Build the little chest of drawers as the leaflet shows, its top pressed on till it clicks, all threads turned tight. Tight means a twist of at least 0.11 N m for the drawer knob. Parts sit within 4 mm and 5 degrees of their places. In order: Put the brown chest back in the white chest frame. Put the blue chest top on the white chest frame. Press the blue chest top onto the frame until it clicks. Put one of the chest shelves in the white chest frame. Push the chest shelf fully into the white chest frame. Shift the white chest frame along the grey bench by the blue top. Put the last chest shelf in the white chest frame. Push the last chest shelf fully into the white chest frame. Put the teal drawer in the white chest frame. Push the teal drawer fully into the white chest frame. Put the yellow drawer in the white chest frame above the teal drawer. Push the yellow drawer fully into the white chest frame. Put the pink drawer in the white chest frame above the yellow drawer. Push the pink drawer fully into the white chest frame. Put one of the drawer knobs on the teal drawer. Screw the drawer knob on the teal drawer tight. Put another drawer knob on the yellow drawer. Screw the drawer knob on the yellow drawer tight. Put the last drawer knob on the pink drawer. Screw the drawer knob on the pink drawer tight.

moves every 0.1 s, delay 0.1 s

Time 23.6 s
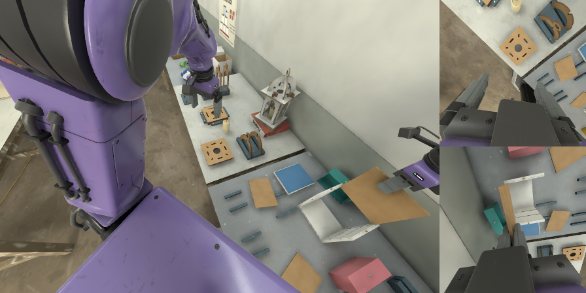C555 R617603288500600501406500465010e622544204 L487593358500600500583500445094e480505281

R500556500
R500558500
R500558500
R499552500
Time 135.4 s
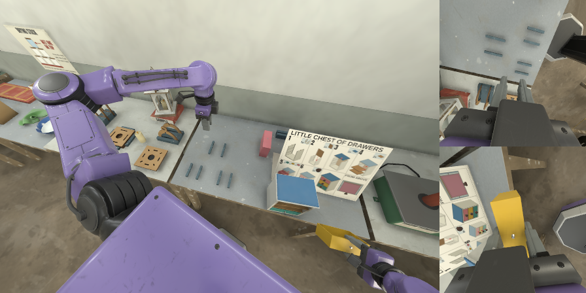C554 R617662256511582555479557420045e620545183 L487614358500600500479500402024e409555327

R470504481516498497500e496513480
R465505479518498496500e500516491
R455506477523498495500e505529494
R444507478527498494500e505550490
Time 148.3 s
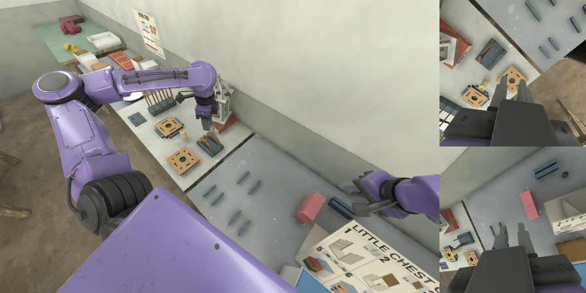C555 R597610289507592538552529420022e625555190 L487614358500600500480500402024e409554327

R502512501496498500540 B500500500
R505526502491495500540
R508546502484491500531
R511561503479488501500
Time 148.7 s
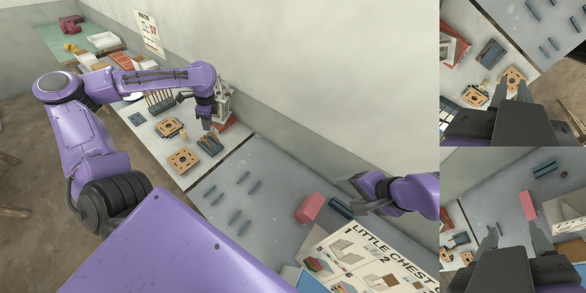C554 R598614290506594533554525420062e625555192 L487614358500600500480500402024e409554327

R512570503477486501500
R512573502477486502500
R511572502482489502500
R511569502488492501500
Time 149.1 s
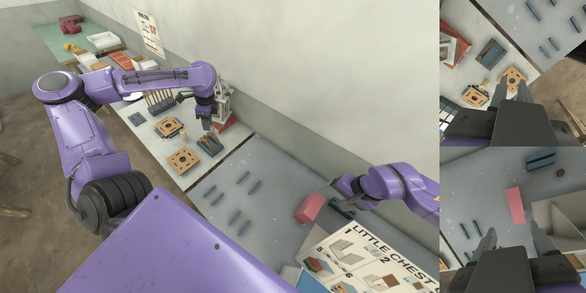C555 R602637290501600508566505425068e626555207 L487614357500600500480500402024e409554326

R509558503
R507544503498498500500
R504526502
hold
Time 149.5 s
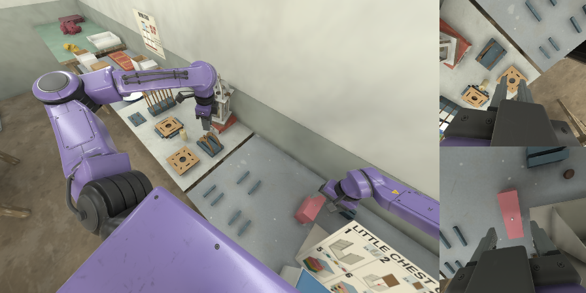C555 R605656291500600500570500429068e625561219 L487614357500600500480500402024e409554327

hold
hold
hold
R500510500
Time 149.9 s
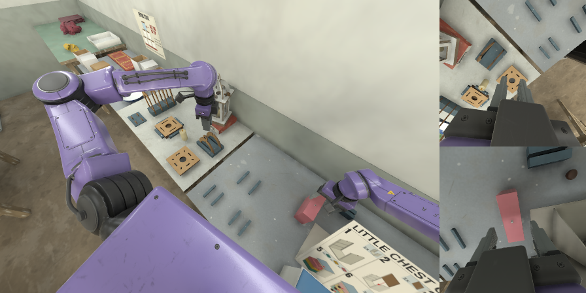C555 R605657291500600500570500429068e625563220 L487614357500600500480500402024e409554327

R500521501e500514506
R499531500500499500500
R500533501
R500528500
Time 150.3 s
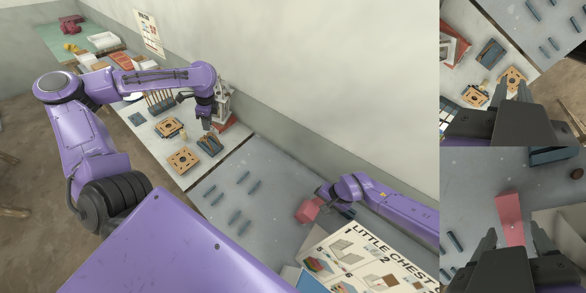C555 R605664292500600500570500429068e625566222 L487614357500600500480500402024e409554327

R500521500
hold
R500505500
hold
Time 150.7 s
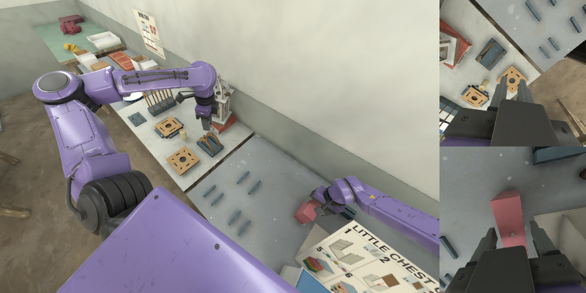C555 R605671292500600500571500429068e625570224 L487614357500600500480500402024e409554327

hold
hold
R500500500500500500462
hold
hold
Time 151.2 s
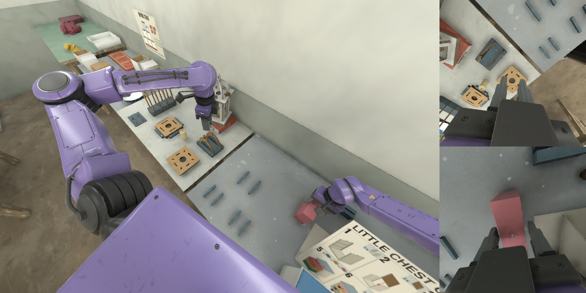C555 R605671292500600500571500429046e625570224 L487614357500600500480500402024e409554327

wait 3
R500497500
R500485500
R499469500501499500500
R497449500504495499500
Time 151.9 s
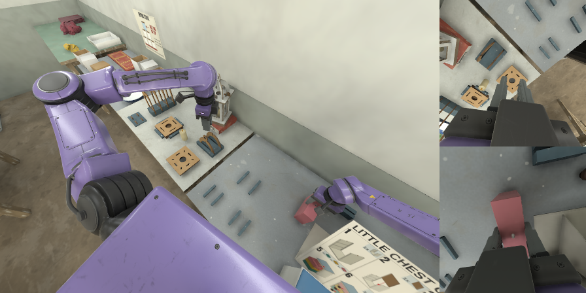C555 R605670292500600500571500429045e625570224 L487614357500600500480500402024e409554327

R495434500507490498500
R493424498510486497500
R491420495511484497500
R489419492511483496500
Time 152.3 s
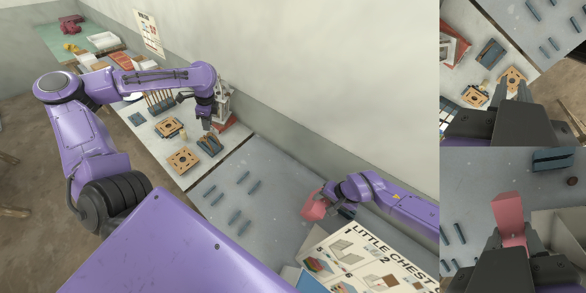C555 R604651292502600507576503436045e626560215 L487614357500600500480500402024e409554327

R489419491511482495500e497481455
R489419490511482494500e496487456
R489420489511482494500
R489421487511483493500
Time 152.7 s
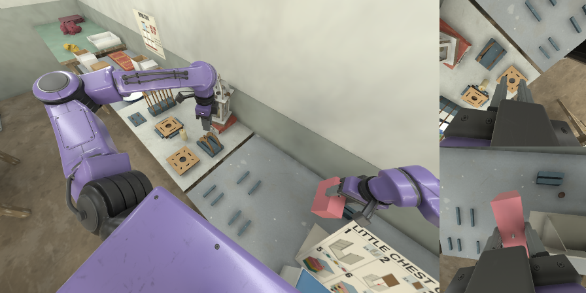C555 R600625289504598521588506453045e625553200 L487614357500600500480500402024e409554327

R490424486511484493500
R491436486509486493500
R494451487507489495500
R496471491504493497500
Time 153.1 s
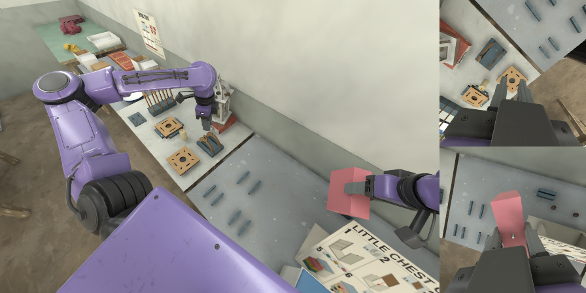C555 R597600285506594534595504470045e623551188 L487614357500600500480500402024e409554327

hold
hold
R500499500
hold
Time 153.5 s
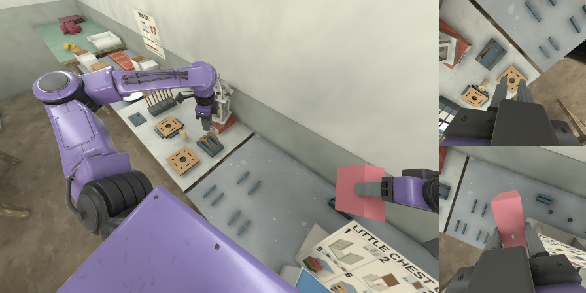C555 R596592282507592538597503476045e622552184 L487614357500600500480500402024e409554327

hold
B498500497
B493500487
B485500471
